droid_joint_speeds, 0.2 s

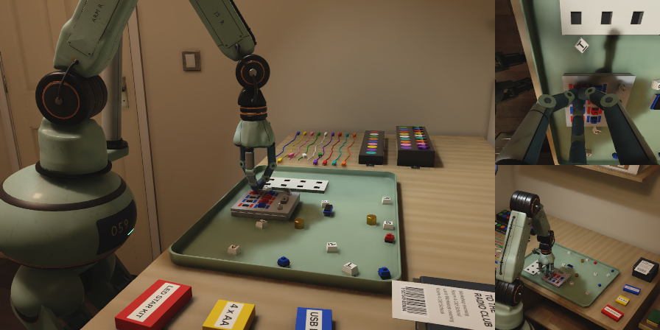R joints -16 17 125 -4 30 49, 356 109 50, 0 0 -100, 87 -49 0, 0, tips 0 -5 147, 6 4 146, -6 5 147. Torso joints 257. Base. Camera 644 -768 352, -32 91 -27, 95 32 -4

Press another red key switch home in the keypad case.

[0.10, -0.06, -0.05, 0.05, 0.11, -0.34, 1.00, 0.000, -0.012, -0.001, 0.003, 0.002, 0.001, -0.012, 0.004, 0.001, 0.001, 0.000, 0.000, 0.00]
